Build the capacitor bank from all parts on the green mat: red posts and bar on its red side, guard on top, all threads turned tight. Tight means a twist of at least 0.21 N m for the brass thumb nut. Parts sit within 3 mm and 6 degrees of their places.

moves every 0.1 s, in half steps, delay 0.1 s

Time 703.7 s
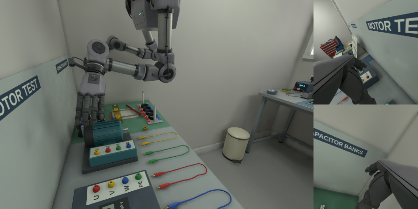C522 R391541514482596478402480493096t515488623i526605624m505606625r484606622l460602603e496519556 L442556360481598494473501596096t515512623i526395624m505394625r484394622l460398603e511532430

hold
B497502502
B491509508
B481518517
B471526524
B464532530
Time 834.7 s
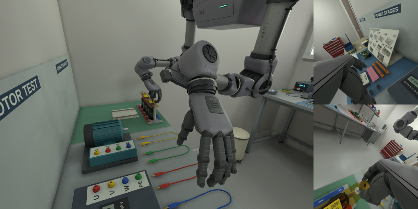C522 R500585469500600500577500437020t514530624i522566625m505564624r488543555l472540550e553525507 L521556311481598494473501596096t515512623i526395624m505394625r484394622l460398603e590532381

R498512502
R498512502
R498512502
R498514502
R500514500
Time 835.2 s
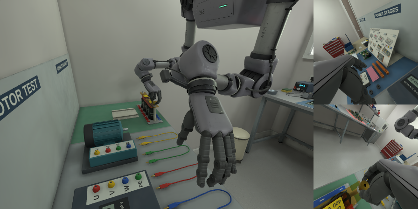C522 R499588470500600500577500437020t514530624i522566625m505564624r488543555l472540550e553526506 L521556311481598494473501596096t515512623i526395624m505394625r484394622l460398603e590532381

R500512500
R500512502500506500500
R502508502500530500500t506530488m500487495
R502506502500556500500
R502506502500568500500
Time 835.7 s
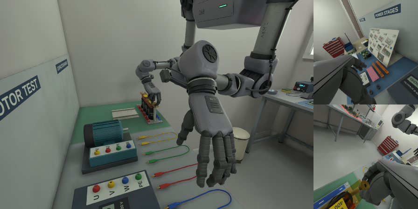C522 R499590470500600500563500422020t514530624i522566625m505564624r488543555l472540550e555523511 L521556311481598494473501596096t515512623i526395624m505394625r484394622l460398603e590531381

R502506502500570500500
R502506502500570500500
R502506502498566500500
R502504502498542502500
R502504500500518502500
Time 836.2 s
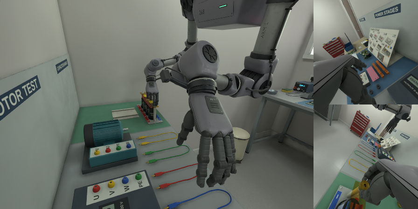C522 R499590470500600500512500401020t515530624i522566625m505564624r488543555l472540550e563514523 L521556312481598494473501596096t515512623i526395624m505394625r484394622l460398603e590532381

hold
R502506500500500500500
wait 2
Rt504523492i499486496m500491497
Rt501508498i500495499m500497499
Rt500499500i500501500m500501500
hold
Ri500501500m500501500
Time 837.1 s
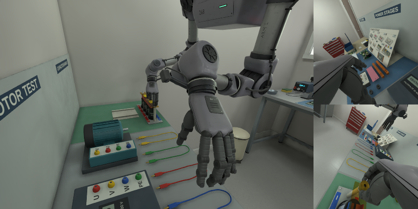C522 R499590470500600500510500401023t514528624i522567625m505565624r488543555l472540550e564514522 L521556311481598494473501596096t515512623i526395624m505394625r484394622l460398603e590532381

Rt501500500i500501500m500501500
Rt500498500i500503500m500503500
R500500500t500492500i501507500m500507500r500499503l500499503
Rt500492500m500509500r500498506l500499504
Rt500495500i500503500m500505500r500497507l500499505
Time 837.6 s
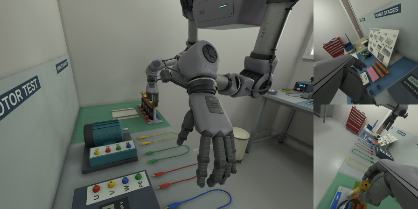C522 R500591470500600500510500401034t515523624i523573625m505571625r488542557l472539552e564515522 L521556311481598494473501596096t515512623i526395624m505394625r484394622l460398603e589532381

Ri500499500m500501501r500499506l500499505
Rr500500504l500499504
R500500502i500499500r500500503l500499503
R499498515
R498498527r500500501
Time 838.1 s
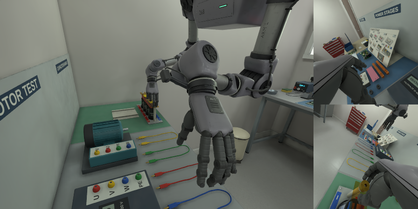C522 R500591470500600500510500401038t515520624i523573625m505573626r489540565l473538559e563514524 L521556311481598494473501596096t515512623i526395624m505394625r484394622l460398603e589532381

R489498527l500500501
R480500519
R468502511i499492499m500496499
R463500500i499488499m500496499
R477500462502490500500i499485498m500499499
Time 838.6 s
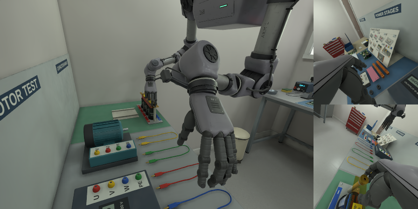C522 R495590474500600499510500401043t515520624i524582626m505573625r489540566l473538560e558513526 L521556311481598494473501596096t515512623i526395624m505394625r484394622l460398603e590532381

R503502430502482500500i499488499
R524500440500488500500i500497500m500501500
R536500478i500503501
R548500506500498500500i500504500
R557502508t504501500i500503500
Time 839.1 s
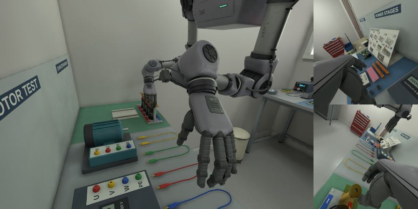C522 R498590463499600500519500402038t509518624i523571625m505573625r489540566l473538560e564520513 L520556312481598494473501596096t515512623i526395624m505394625r484394622l460398603e589532381

R562502511t509504500i500502500
R557502516t515512501
R521502540500492498500t510515500
R485500573500484500500t502504500
R468500558500488500500t498499500
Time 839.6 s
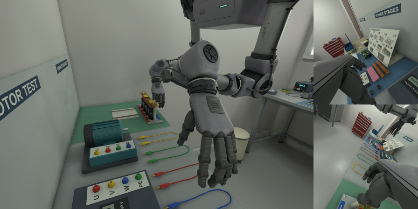C522 R507591471500600500524500403036t518522624i523573625m505573625r489540566l473538560e565511526 L521556311481598494473501596096t515512623i526395624m505394625r484394622l460398603e590532381

R463500518
R453500492t498498500
R436500487t499499500m500496500
R436500489m500489499
R452500488502500502500i499493500m500488498
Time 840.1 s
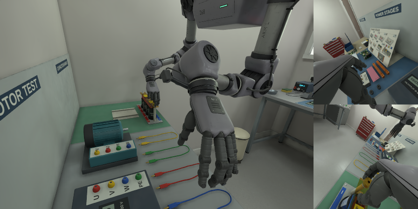C522 R497591473501600499528499404045t515520624i524582626m505578626r489540566l473538560e555515524 L521556311481598494473501596096t515512623i526395624m505394625r484394622l460398603e590532381

R485502458502490502500i499488499m500496499
R515502429500484502500i499489499m500501500
R533500444500488500500i500496499
R538498486i500501500
R546500513
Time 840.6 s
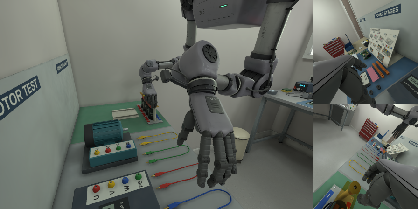C522 R497591462500600500536500407037t514520624i523570625m505573625r489540566l473538560e560523510 L521556311481598494473501596096t515512623i526395624m505394625r484394622l460398603e589532381

R555502519i500502501
R558502522t509504500
R553502525499500496500t512512500i500501500
R514502544498492500500t510515500
R474500569500484500500t502504500
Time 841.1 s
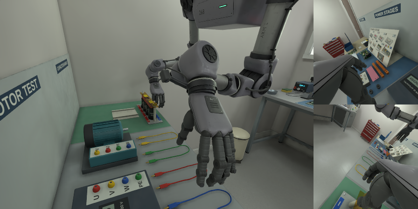C522 R509591468500600500538500407038t515520624i523573625m505573625r489540566l473538560e565516519 L521556311481598494473501596096t515512623i526395624m505394625r484394622l460398603e590532381

R458500554502486500500t499499500
R459500511
R455500483
R440500476
R438500477m500489498
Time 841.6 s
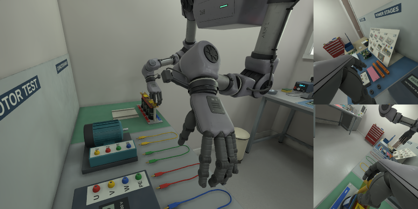C522 R499591474501600500545499411043t515521624i523575625m505584627r489540566l473538560e554518521 L521556311481598494473501596096t515512623i526395624m505394625r484394622l460398603e590532381

R454500477i499493499m500488498
R491502457500492502500i499488499m500496499
R529502434500484500500i499489499m500501500
R545500451500488500500i500497500
R539498492i500501501m500502501
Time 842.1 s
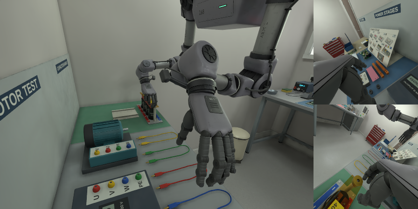C522 R497591462500600499551499414036t515520624i523571625m505572625r489540566l473538560e556525505 L521556311481598493473501596096t515512623i526395624m505394625r484394622l460398603e589532381

R541500520i500503501
R551502528i500502500
R554502531t509503501
R549502536501500496500t512511501
R508502547500492498500t511516500
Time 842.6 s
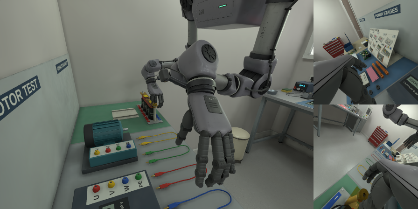C522 R507591468500600500553500415045t512513625i523573625m505574625r489540566l473538560e564520514 L521556312481598494473501596096t515512623i526395624m505394625r484394622l460398603e589532381

R463500563500482500500t503505500
R448500544500486500500t500499500
R458500503t498497500
R458500476t498498500
R446500467m500495499
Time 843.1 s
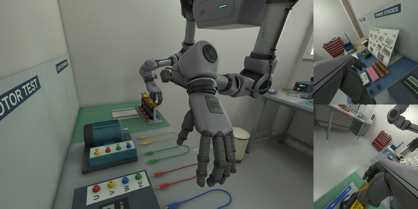C522 R501591476501600500560499420041t516521624i523573625m505580626r489540566l473538560e553520518 L521556312481598494473501596096t515512623i526395624m505394625r484394622l460398603e590531381

R446500469m500488498
R457500472i499492500m500488498
R487500468502492502500i499488499m500496499
R517500464502482500500i499489499m500501500
R521500473500486500500i500498500
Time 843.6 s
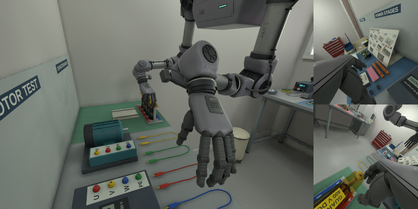C522 R493591467500600500564500423036t515520625i523572625m505570625r489540566l473538560e550527504 L521556312481598494473501596096t515512623i526395624m505394625r484394622l460398603e589532381

R508500490i500502501m500502501
hold
Rm500501500
hold
hold
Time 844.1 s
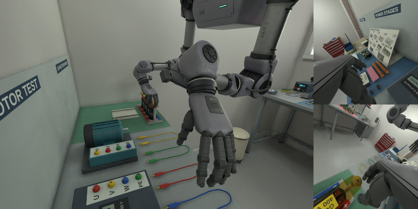C522 R495591465500600500567500426038t515520625i523573626m505573625r489540566l473538560e551527502 L521556311481598494473501596096t515512623i526395624m505394625r484394622l460398603e590532381

R511500485i500500499
R524500476
R534502487
R535502511
R538500526
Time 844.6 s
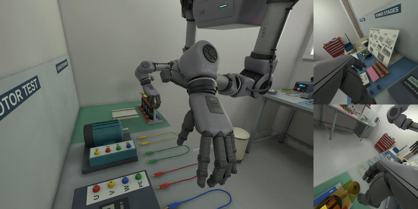C522 R500591462500600500567500426038t514520625i523573625m505573625r489540566l473538560e556527501 L521556311481598494473501596096t515512623i526395624m505394625r484394622l460398603e590532381

R544500535
R548502541t509504500
R540502544t515511500
R500502547500492498500t512516499
R451500556500484500500t503505499
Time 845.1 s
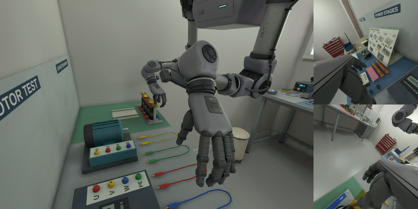C522 R509591471500600500568500426038t516520624i523573625m505573625r489540566l473538560e560521513 L521556311481598494473501596096t515512623i526395624m505394625r484394622l460398603e590532381

R442500535500486500500t498499500
R457500499
R463500469
R452500457t499499501m500495500
R452500459m500488499
